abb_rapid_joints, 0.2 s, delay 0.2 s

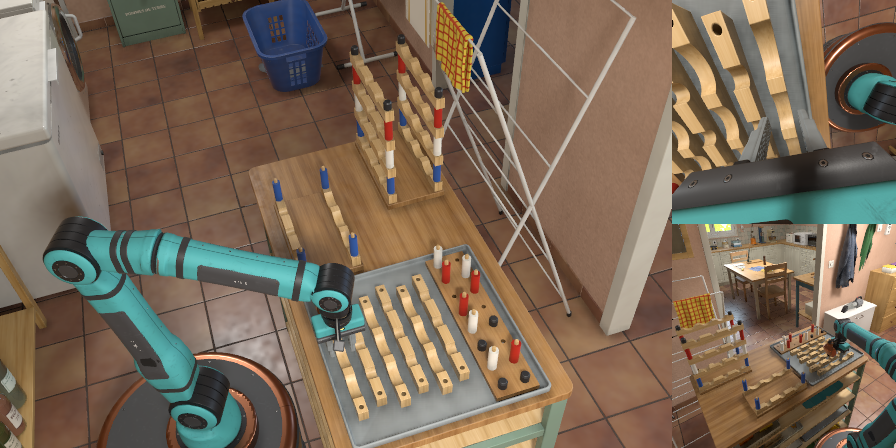R joints 5 -18 121 0 77 -114, 466 -36 914, 0 1 -100, -95 -32 0, 39. Base. Camera 610 -987 2300, -9 70 -71, 100 4 -8
MoveAbsJ [5.2,-17.9,121.1,0.4,76.6,-113.9], vmax, fine, tool0;
g_MoveTo 38.7;
Set_base [0.0,0.0,0.0];

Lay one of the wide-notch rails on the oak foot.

MoveAbsJ [5.0,-17.6,122.1,0.1,75.3,-113.6], vmax, fine, tool0;
